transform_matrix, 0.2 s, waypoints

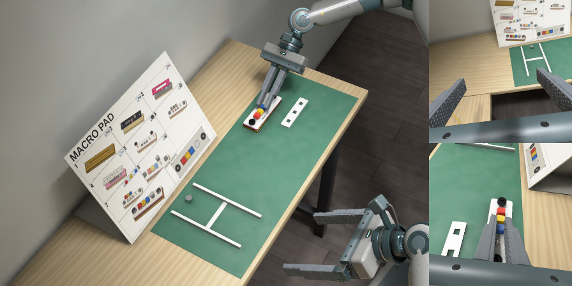R 524 -489 44, 49 61 -62, 78 -62 0, 14. L 532 154 321, 69 -43 -58, -57 -82 -7, 128. Base. Camera 721 806 1423, -2 -64 -76, -100 8 -4
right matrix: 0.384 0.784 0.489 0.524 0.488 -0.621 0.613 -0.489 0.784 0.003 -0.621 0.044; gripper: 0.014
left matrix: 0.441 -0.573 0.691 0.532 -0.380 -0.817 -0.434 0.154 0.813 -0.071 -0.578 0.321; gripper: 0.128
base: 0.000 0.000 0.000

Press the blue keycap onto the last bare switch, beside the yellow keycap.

right matrix: 0.401 0.784 0.474 0.521 0.499 -0.621 0.605 -0.490 0.769 -0.006 -0.640 0.021; gripper: 0.000
left matrix: 0.442 -0.573 0.690 0.533 -0.380 -0.817 -0.434 0.154 0.812 -0.071 -0.579 0.320
